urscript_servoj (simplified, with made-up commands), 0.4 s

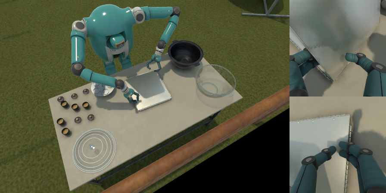R joints 80 38 -83 81 -106 42 -28, 558 -13 41, 27 41 -87, 8 -91 -40, 5, tips 0 -12 145, 12 10 147, -12 10 146. L joints 25 90 -52 132 -127 17 -79, 348 228 82, 42 -57 -71, -79 -61 2, 39, tips 0 24 130, 12 -32 130, -12 -32 131. Torso joints 468. Base. Camera 1191 -214 1185, -48 21 -85, 41 91 0
right: servoj([1.3898, 0.6718, -1.4539, 1.4174, -1.8421, 0.7244, -0.4829])
right: rq_move(245)
right: set_thumb([0.000, -0.012, 0.145])
right: set_index([0.012, 0.010, 0.147])
right: set_middle([-0.012, 0.010, 0.146])
left: servoj([0.4329, 1.5670, -0.9043, 2.2987, -2.2107, 0.2980, -1.3766])
left: rq_move(175)
left: set_thumb([0.000, 0.024, 0.130])
left: set_index([0.012, -0.032, 0.130])
left: set_middle([-0.012, -0.032, 0.131])
set_torso([0.468])
set_base([0.000, 0.000, 0.0000])

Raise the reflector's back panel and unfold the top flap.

right: servoj([1.3811, 0.6667, -1.4623, 1.4082, -1.8534, 0.7205, -0.4813])
right: rq_move(213)
right: set_index([0.012, 0.011, 0.147])
right: set_middle([-0.012, 0.041, 0.153])
left: servoj([0.4351, 1.5701, -0.9006, 2.2999, -2.2095, 0.2989, -1.3746])
left: rq_move(220)
left: set_thumb([0.000, 0.013, 0.123])
left: set_index([0.012, -0.019, 0.126])
left: set_middle([-0.012, -0.019, 0.126])
set_base([0.000, 0.000, -0.0004])
